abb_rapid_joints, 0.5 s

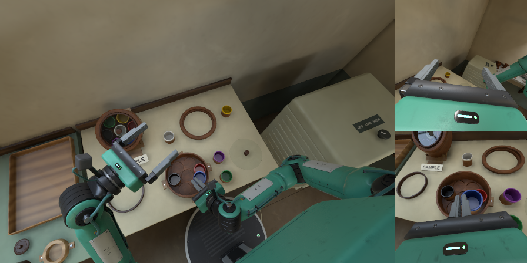R joints 19 15 -83 123 -30 -94 -111, 369 49 126, 77 13 -62, 18 -98 1, 5. L joints 15 19 1 133 -92 72 -21, 467 110 443, 29 -96 -7, -95 -29 13, 110. Torso joints 787. Camera 279 116 871, 34 -23 -91, -50 -86 3
T_ROB_R: MoveAbsJ [18.6,15.3,-83.0,122.5,-29.6,-94.0,-111.3], vmax, fine, tool0;
T_ROB_R: g_MoveTo 4.5;
T_ROB_L: MoveAbsJ [15.3,19.3,0.7,132.7,-92.0,72.4,-20.9], vmax, fine, tool0;
T_ROB_L: g_MoveTo 110.0;
Set_torso [786.7];

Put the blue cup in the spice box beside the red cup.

T_ROB_R: MoveAbsJ [18.2,13.6,-83.7,121.1,-30.4,-94.2,-111.0], vmax, fine, tool0;
T_ROB_R: g_MoveTo 0.0;
